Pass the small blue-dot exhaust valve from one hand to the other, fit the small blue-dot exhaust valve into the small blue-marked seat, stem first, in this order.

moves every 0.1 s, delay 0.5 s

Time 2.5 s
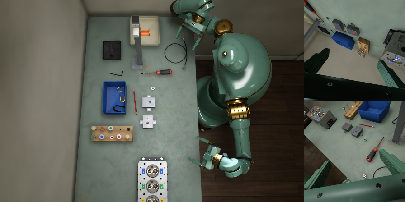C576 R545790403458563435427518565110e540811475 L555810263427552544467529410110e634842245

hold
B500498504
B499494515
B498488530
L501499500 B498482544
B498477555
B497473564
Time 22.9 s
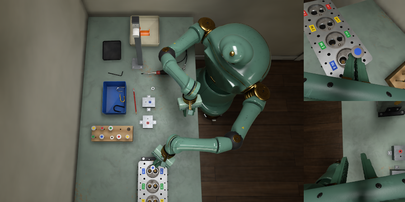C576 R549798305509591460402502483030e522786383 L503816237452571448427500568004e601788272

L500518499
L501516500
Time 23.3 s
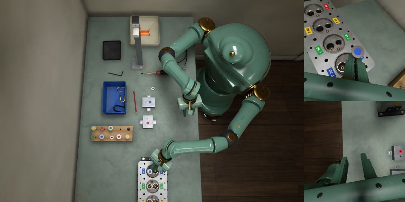C576 R548798305509591460402502483030e521787383 L499822232452571448427500568004e596791274

hold
hold
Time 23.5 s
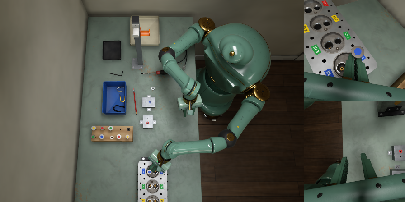C576 R548798305509591460402502483030e521787383 L499825231452571448426500568004e596793274

L500499500
hold
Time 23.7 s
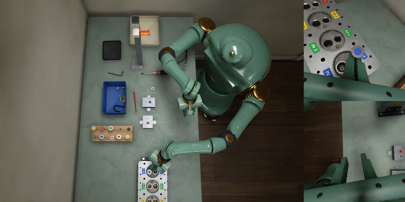C576 R548798305509591460402502483030e521787383 L499829231452571448426500568004e597795273

hold
L501499501
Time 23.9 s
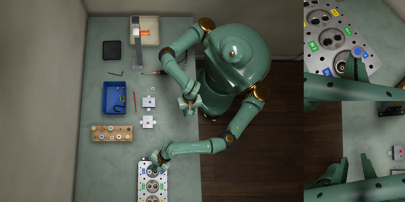C576 R548798305509591460402502483030e521787383 L499830231452571448427500568004e597796273

L501500501
L501502501
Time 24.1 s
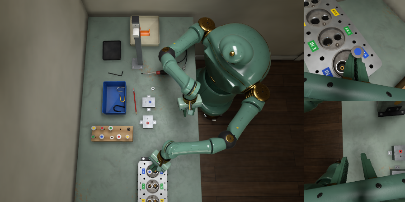C576 R548798305509591460402502483030e522787383 L499830231452571448427500568004e597796273

L500504500
L500505500
L501505501
L501505501
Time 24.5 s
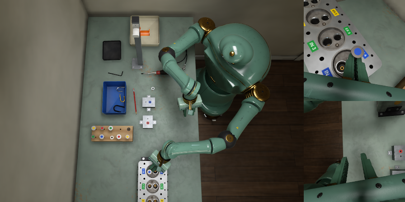C576 R548798305509591460402502483030e521787383 L499831231452571448427500568004e597796273

L501505501
L501504501
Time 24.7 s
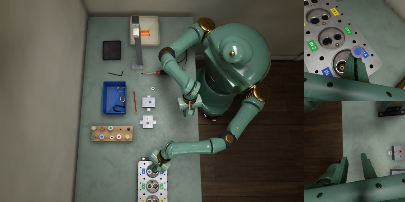C576 R548798305509591460402502483030e521787383 L499832231452571448427500568004e597796273

hold
hold
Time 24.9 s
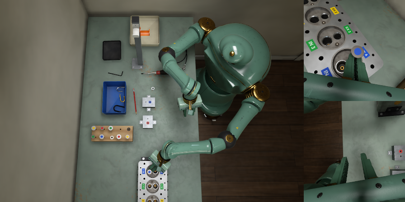C576 R548798305509591460402502483030e521787383 L499833231452571448426500568004e597797273

hold
L501499501500500499510
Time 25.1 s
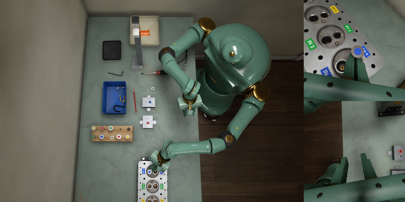C576 R548798305509591460402502483030e522787383 L499834231452571448427500568004e597798273

L501499501500500499509
hold
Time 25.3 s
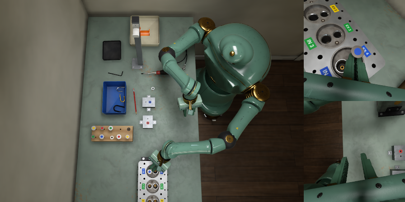C576 R548798305509591460402502483030e521787383 L499835231452570448427500568004e597798273

hold
hold
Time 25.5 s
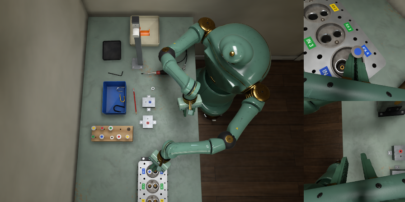C576 R548798305509591460402502483030e521787383 L499835231452570448427500568004e597798273

L502499503
L504499504
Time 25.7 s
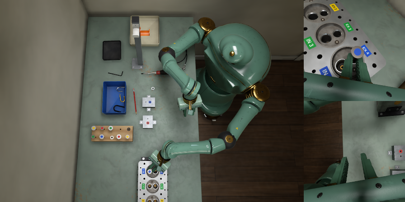C576 R548798305509591460402502483030e521787383 L499835231452571448427501568014e597798273

L506499504
L507499503
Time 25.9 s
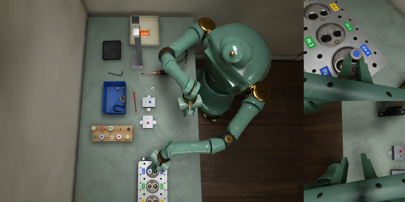C576 R548798305509591460402502483030e521787383 L499835231453571448427501568013e597798273

L507499503
L507499503
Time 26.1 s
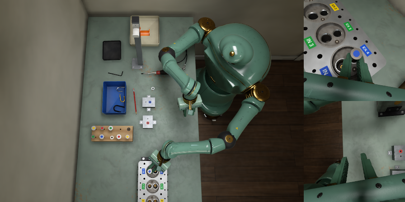C576 R548798305509591460402502483030e522787383 L499835232453571448427501568013e597798273

L508499502
L507497502
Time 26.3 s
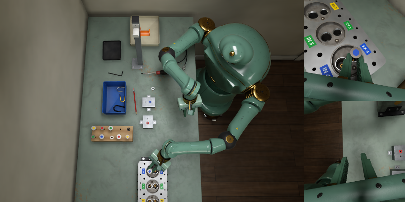C576 R548798305509591460402502483030e521787383 L500835233453571448427501568013e599798272

L504491501
L504481503501500499517
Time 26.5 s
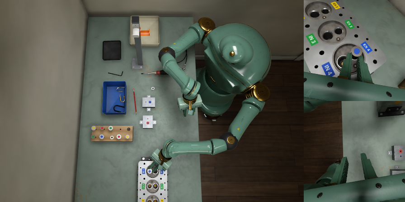C576 R548798305509591460402502483030e521787383 L502835233453571448427501568013e600797270

L510471509504500497500
L517466515507500494537
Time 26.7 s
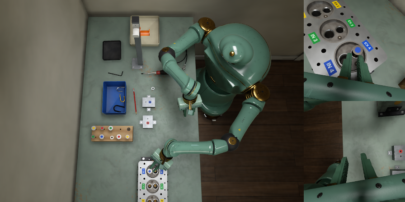C576 R548798305509591460402502483030e521787383 L503835234453571448427501568013e602797269

L521466518508500492500
L521469517508500492500
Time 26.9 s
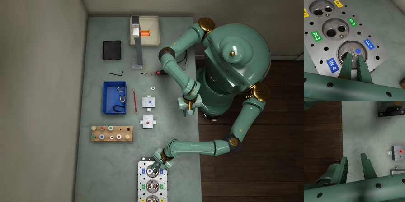C576 R548798305509591460402502483030e521787383 L504834234453571448426501568013e603796269

L518474514507500493500
L513482510505500495500
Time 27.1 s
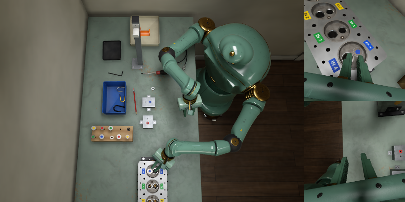C576 R548798305509591460402502483030e521787383 L505831234453571448427501568013e603795269

L506491505
hold
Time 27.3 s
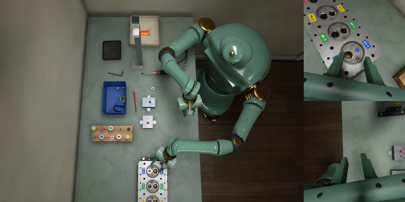C576 R549798305509591460402502483030e522787383 L509822238457577453427500568050e605787269

hold
hold
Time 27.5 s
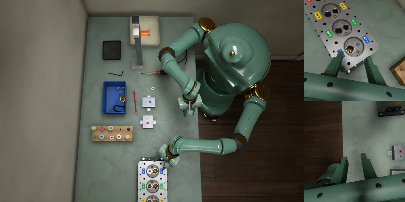C576 R548798305509591460402502483030e521787383 L512817241460581456427500568050e606784269

L501499501
hold
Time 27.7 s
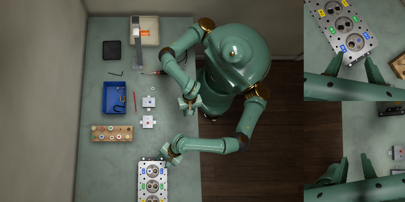C576 R549798305509591460402502483030e521787383 L515813244463584460427500568050e607780270

hold
hold
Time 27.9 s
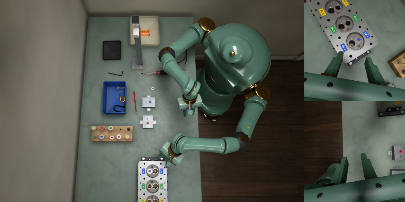C576 R548798305509591460402502483030e521787383 L515812244463584460427500568050e607780270

hold
hold
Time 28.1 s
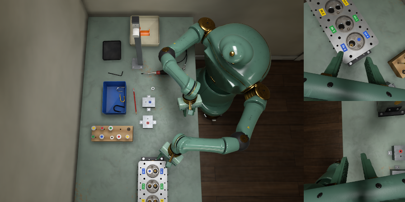C576 R548798305509591460402502483030e521787383 L515812244463584460427500568050e607780270

hold
hold
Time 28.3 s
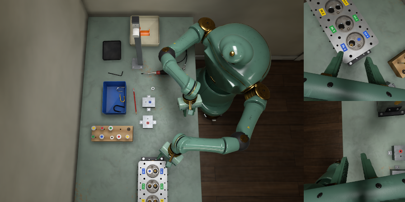C576 R548798305509591460402502483030e521787383 L515812244463584460427500568050e607780270

hold
hold
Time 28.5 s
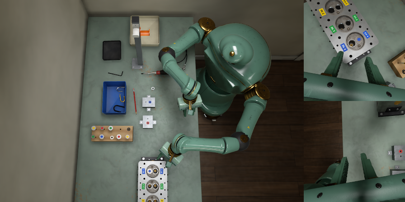C576 R548798305509591460402502483030e521787383 L515812244463584460427500568050e607780270

hold
hold
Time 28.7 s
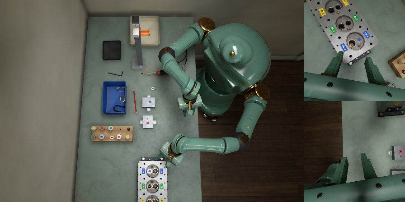C576 R548798305509591460402502483030e521787383 L515812244463584460427500568050e607780270

done
